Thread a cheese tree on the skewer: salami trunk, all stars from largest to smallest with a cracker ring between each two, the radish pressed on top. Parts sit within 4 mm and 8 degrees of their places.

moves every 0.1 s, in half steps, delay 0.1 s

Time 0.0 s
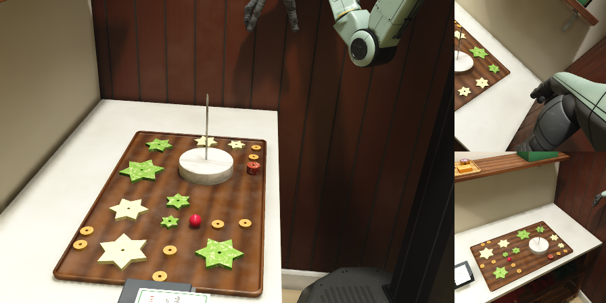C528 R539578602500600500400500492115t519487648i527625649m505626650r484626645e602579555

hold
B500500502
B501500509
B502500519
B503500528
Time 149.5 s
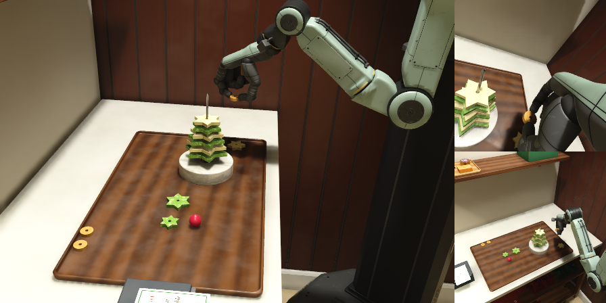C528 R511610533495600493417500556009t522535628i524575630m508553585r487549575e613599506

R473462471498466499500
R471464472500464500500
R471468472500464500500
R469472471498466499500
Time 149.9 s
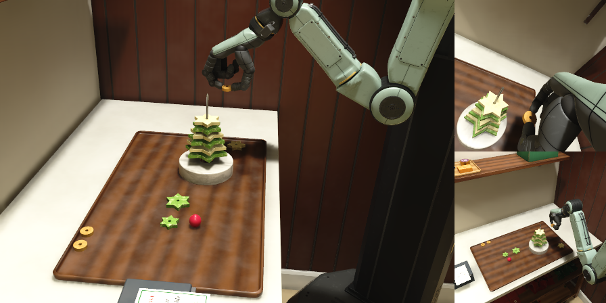C528 R505602527497600493405500532009t522535628i524575630m508553585r487549575e603598509

R466474472497466501500
R464478472497466501500
R469486471498468499500
R474490474500474500500
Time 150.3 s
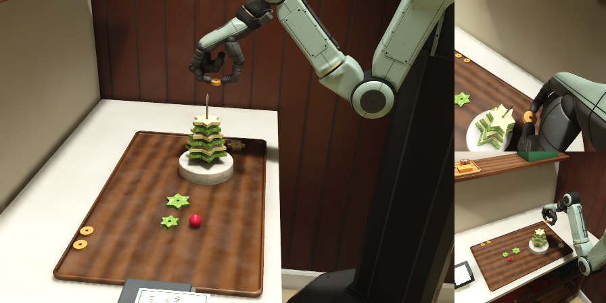C528 R498596521500600492400500506009t522535628i524575630m508553585r487549575e592595512

R486494483499484502500
R493498491497492501500
hold
R500500500500500500500
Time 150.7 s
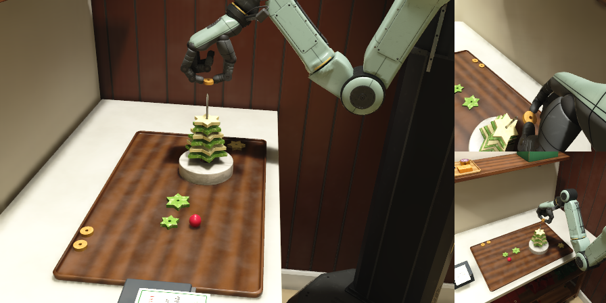C528 R494595516501600491400500491009t522535628i524575630m508553585r487549575e587594513

hold
hold
R501500492
R500502485
R502506481
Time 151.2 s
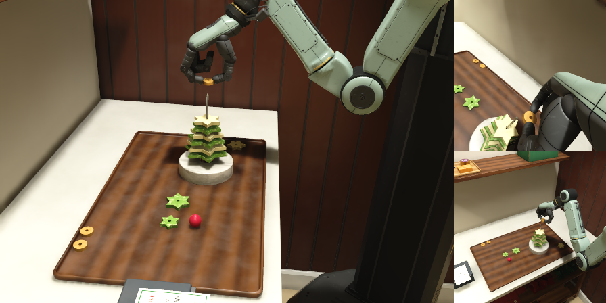C528 R494595516501600491400500491009t522535628i524575630m508553585r487549575e587594513

R502510481
R500512485
R499514493
R501516498
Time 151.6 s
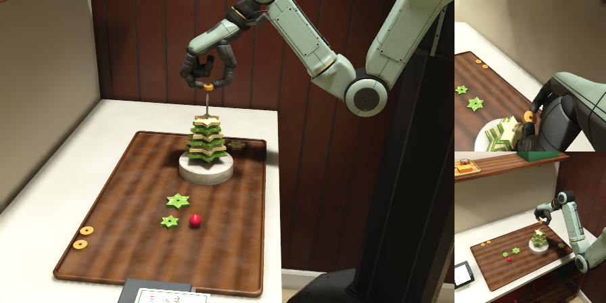C528 R494597512501600491400500491009t522535628i524575630m508553585r487549575e589594511

R500520500
R500522500
R502526501
R500532500
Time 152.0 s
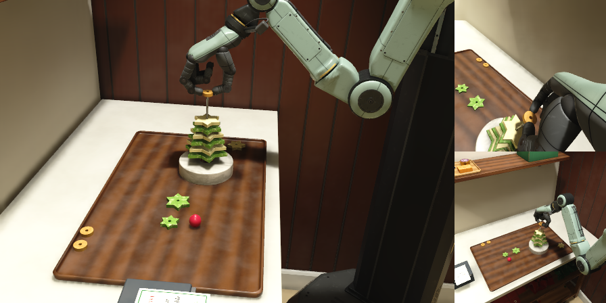C528 R494601512501600491400500491009t522535628i524575630m508553585r487549575e591595510

R500540500
R501548498
R500548500
R500538500
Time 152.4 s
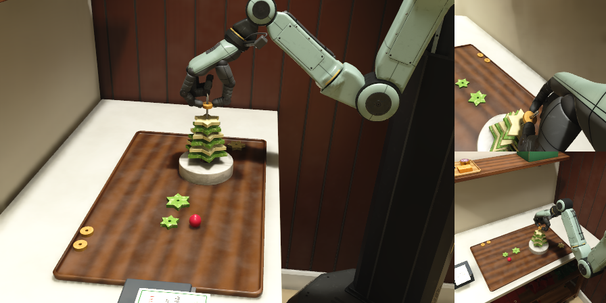C528 R494611512501600491400500491009t522535628i524575630m508553585r487549575e597597509

R502526501
R502512501
hold
R501500498
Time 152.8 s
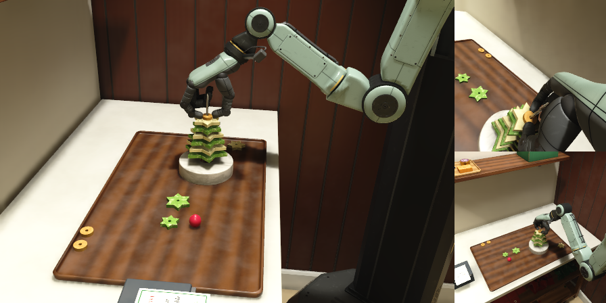C528 R494616512501600491400500491009t522535628i524575630m508553585r487549575e599597509

hold
hold
hold
hold
